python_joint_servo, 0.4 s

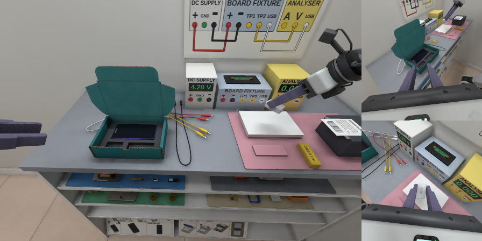R joints 63 66 -44 98 -95 77 -5, 568 -341 979, 50 29 -82, 51 -86 0, 29. L joints 45 111 -44 126 -38 39 -49, 415 286 1033, 53 -63 -57, -76 -64 0, 36. Torso joints 305. Base. Camera 154 -6 1281, 75 -5 -66, -7 -100 0
right.servo_j([1.107, 1.158, -0.773, 1.704, -1.661, 1.341, -0.087])
right.gripper.move(0.029)
left.servo_j([0.786, 1.931, -0.764, 2.202, -0.660, 0.685, -0.863])
left.gripper.move(0.036)
torso.move(0.305)
base.move(0.000, 0.000, 0.000)

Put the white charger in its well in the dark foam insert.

right.servo_j([1.145, 1.006, -0.810, 1.804, -1.685, 1.385, -0.048])
right.gripper.move(0.021)
left.servo_j([0.787, 1.932, -0.766, 2.203, -0.659, 0.685, -0.864])
